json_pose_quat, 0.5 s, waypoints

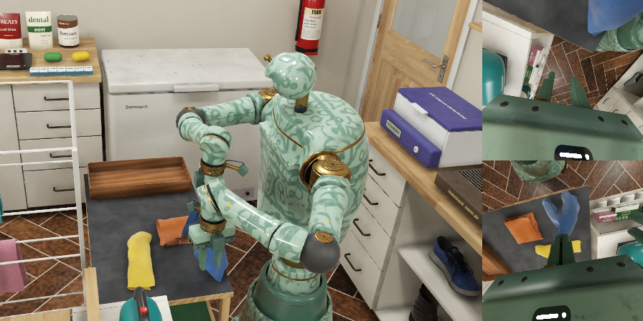R 373 128 226, 6 0 -100, 0 100 0, 2. L 402 296 169, 0 0 -100, -98 -17 0, 31. Base. Camera 712 1371 1132, -28 -82 -50, -96 28 8
{"right": {"position": [0.373, 0.128, 0.226], "rotation": [0.029, -0.002, 1.000, -0.001], "gripper": 0.002}, "left": {"position": [0.402, 0.296, 0.169], "rotation": [0.002, 0.766, -0.643, 0.000], "gripper": 0.031}, "base": [0.000, 0.000, 0.000]}

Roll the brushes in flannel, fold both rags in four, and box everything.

{"right": {"position": [0.386, 0.128, 0.204], "rotation": [0.029, -0.007, 1.000, -0.001], "gripper": 0.000}}
